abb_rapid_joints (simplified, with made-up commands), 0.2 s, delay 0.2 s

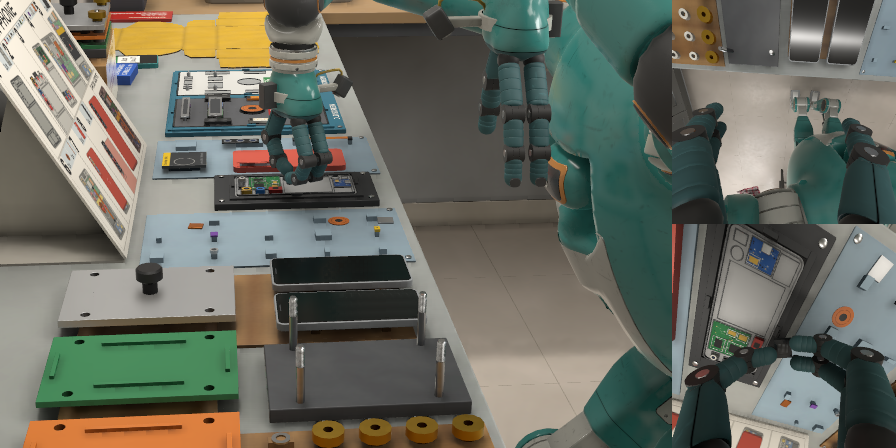R joints 117 69 -73 116 99 -90 -44, 467 -152 30, 1 0 -100, -46 89 0, 12, tips 0 -16 129, 12 13 130, -12 13 131. L joints 134 93 -52 134 -44 106 -8, 293 228 200, 0 0 -100, 0 -100 0, 126, tips 0 75 145, 12 -74 147, -12 -74 147. Torso joints 337. Base. Camera 561 1205 526, -10 -92 -38, -99 11 1
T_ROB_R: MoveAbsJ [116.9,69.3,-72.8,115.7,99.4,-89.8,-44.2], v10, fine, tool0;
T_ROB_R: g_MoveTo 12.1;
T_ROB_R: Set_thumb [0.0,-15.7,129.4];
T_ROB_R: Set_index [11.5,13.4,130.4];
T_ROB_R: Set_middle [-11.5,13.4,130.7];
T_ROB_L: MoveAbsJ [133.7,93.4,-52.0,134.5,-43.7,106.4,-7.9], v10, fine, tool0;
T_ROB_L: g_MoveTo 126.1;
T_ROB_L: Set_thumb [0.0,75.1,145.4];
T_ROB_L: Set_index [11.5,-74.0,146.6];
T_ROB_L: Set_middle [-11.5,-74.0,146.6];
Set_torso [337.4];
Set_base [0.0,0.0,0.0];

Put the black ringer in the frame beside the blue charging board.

T_ROB_R: MoveAbsJ [116.9,77.6,-74.0,129.3,100.9,-86.9,-14.2], v300, fine, tool0;
T_ROB_R: g_MoveTo 0.0;
T_ROB_R: Set_thumb [0.0,-13.1,127.7];
T_ROB_R: Set_index [11.5,11.5,129.2];
T_ROB_R: Set_middle [-11.5,11.5,129.4];
T_ROB_L: MoveAbsJ [133.7,93.3,-52.0,134.4,-43.7,106.5,-7.9], v10, fine, tool0;
Set_base [0.1,0.0,0.0];
